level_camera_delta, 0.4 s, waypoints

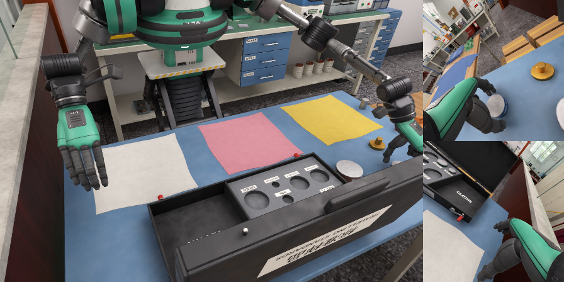R -251 418 453, 1 100 0, 41 0 -91, 96, tips 15 -12 123, 21 106 124, 4 106 125, -13 107 122, -28 104 102. L 542 523 567, 0 100 -1, -62 1 78, 66, tips 15 -6 125, 23 -88 126, 6 -87 126, -10 -41 66, -22 -39 60. Base. Camera 546, 0 61 79, 100 -1 0

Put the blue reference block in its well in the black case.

R500500500t500500500 L500500500500500500493t500497500i500503500m500505500r500500500l500501500 B500500500
